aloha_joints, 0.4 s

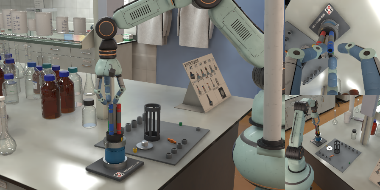R joints -35 32 79 -2 66 20, 465 327 1077, -2 0 -100, 96 28 -2, 24, tips 0 -20 146, 17 10 146, -17 10 147. Torso joints 313. Base. Camera -303 1311 1446, 52 -81 -27, -84 -54 1
[-0.613, 0.565, 1.375, -0.042, 1.151, 0.351, 0.17, 0.000, -0.020, 0.146, 0.017, 0.010, 0.146, -0.017, 0.010, 0.147, 0.313, 0.000, 0.000, 0.000]

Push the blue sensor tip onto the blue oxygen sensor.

[-0.610, 0.546, 1.406, -0.049, 1.128, 0.351, 0.10, 0.000, -0.015, 0.146, 0.013, 0.008, 0.146, -0.012, 0.007, 0.147, 0.313, 0.000, 0.000, 0.000]
